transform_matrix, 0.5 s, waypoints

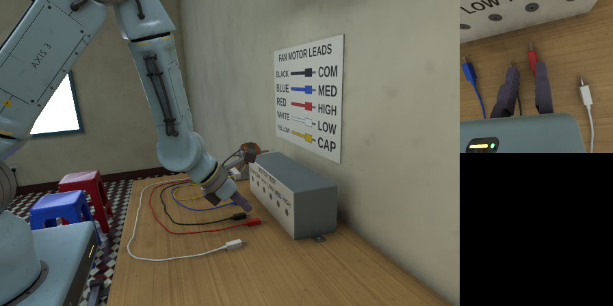R 534 74 56, 65 0 -76, 0 -100 0, 23. Camera 372 -508 342, 22 94 -26, 97 -24 -7
matrix: 0.757 -0.005 0.653 0.534 -0.005 -1.000 -0.001 0.074 0.653 -0.002 -0.757 0.056; gripper: 0.023

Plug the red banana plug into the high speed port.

matrix: 0.756 -0.004 0.655 0.549 -0.005 -1.000 -0.001 0.076 0.655 -0.003 -0.756 0.016; gripper: 0.000
